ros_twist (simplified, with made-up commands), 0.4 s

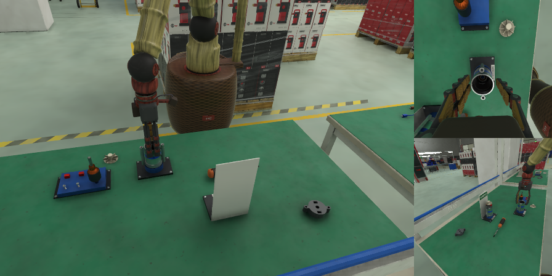R 510 -276 111, 0 0 -100, -100 -6 0, 68. Base. Camera 1233 -266 677, -77 20 -60, 22 98 4

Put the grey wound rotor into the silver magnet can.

twist: {linear: {x: 0.030, y: -0.115, z: 0.111}, angular: {x: 0.00, y: 0.00, z: 0.00}}
gripper: {position: 0.035}
cmd_vel: {linear: {x: 0.000, y: 0.000}, angular: {z: 0.000}}
